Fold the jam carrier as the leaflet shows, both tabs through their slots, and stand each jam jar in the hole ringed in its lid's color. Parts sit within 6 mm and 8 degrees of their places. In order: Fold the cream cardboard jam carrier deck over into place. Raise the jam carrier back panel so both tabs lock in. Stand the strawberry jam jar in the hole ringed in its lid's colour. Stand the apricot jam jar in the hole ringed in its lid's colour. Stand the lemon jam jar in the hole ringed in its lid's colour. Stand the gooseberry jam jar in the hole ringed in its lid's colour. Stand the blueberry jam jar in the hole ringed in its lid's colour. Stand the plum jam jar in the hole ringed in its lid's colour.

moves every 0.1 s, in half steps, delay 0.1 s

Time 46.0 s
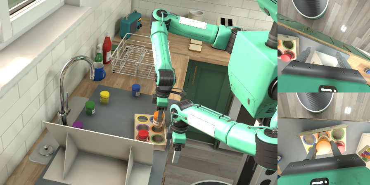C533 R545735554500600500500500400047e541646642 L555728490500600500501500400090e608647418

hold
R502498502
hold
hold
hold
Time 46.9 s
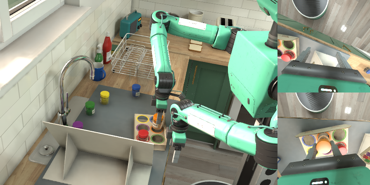C533 R544737555500600500500500400047e541648642 L555728490500600500501500400090e608647418

R502510502
R503524503
R503534503
R502538502
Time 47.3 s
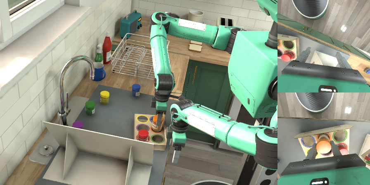C533 R544741555500600500500500400047e541649642 L555728490500600500501500400090e608647418

R502540502
R502534502500498500510
R502520502
hold
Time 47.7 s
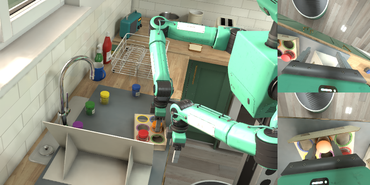C533 R544749555500600500501500400057e540654640 L555728490500600500501500400090e608647418

hold
R503496503
R503478503
R499460504
R480450518500500502500
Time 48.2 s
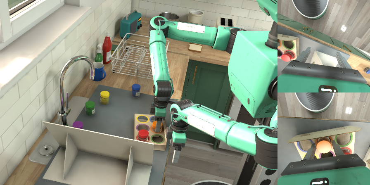C533 R545747555500600500501500400057e540654641 L555728490500600500501500400090e608647418

R459452538499500504504e510466539
R440470559499500506500
R428486568500500508500
R423496571501500506500
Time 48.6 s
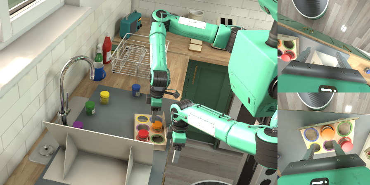C533 R536738562497600500501500400061e542647649 L555728490500600500501500400090e608646418

R422494569501500506504
R421494571500500508500 L502498500
R423494571500500508500
R423494571500502508500e517498536
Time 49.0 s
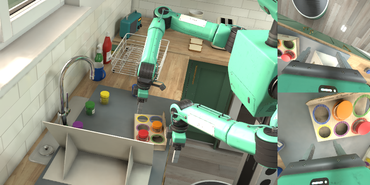C533 R519738577493600500501500400065e546647661 L555728490500600500501500400090e608646418

R424494569500500508505e516500532
R421494571500500508500e514500528
R421494571500500508500
R422494569500500508500
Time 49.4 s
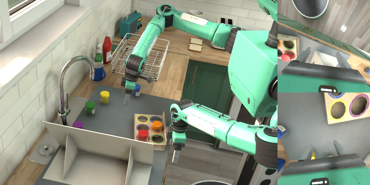C533 R502737592487599500501500400070e550647669 L555728490500600500501500400090e608646418

R424492569500500508504
R426494568500500508500
R428494566498500508500
R443496553499500506500
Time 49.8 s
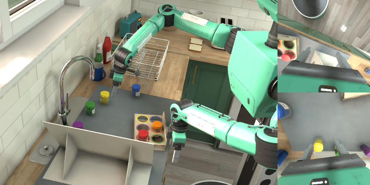C533 R485736606482598500501500400074e553649674 L555728491500600500501500400090e608646418

R461496537501502504500
R480496518
hold
hold
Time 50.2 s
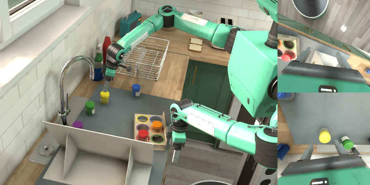C533 R476736615480598500500500400074e553650675 L555728491500600500501500400090e608647418

hold
hold
hold
hold
R505496497
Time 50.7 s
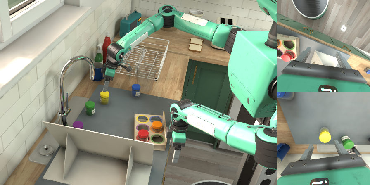C533 R476736615479598500500500400074e553650675 L555728491500600500501500400090e608647418

hold
hold
hold
R499514494
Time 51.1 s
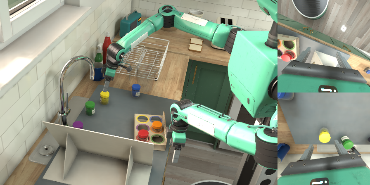C533 R476736615479598500500500400074e553650675 L555728491500600500501500400090e608647418

R497530487e488512479
R498542489e487514477
R501544496e488522481
R502542500e491528486
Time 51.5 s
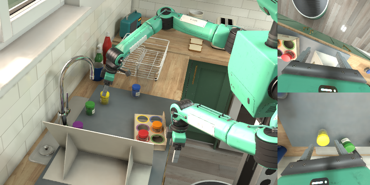C533 R475744613480598500500500400074e551653671 L555728490500600500501500400090e608646418

R502536500e492522488
R504522501
hold
hold
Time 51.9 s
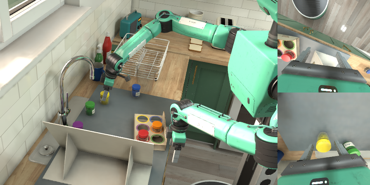C533 R475749613479598500500500400074e551656670 L555728491500600500501500400090e608646418

R502496500500500500462
hold
hold
R502498498
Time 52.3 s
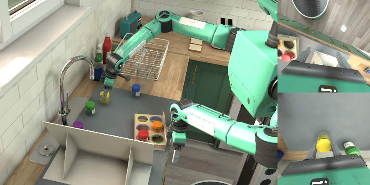C533 R475749613479598500500500400047e551656670 L555728491500600500501500400090e608646418

R502496498
R502480498
R507460497
R526446483
R549444464
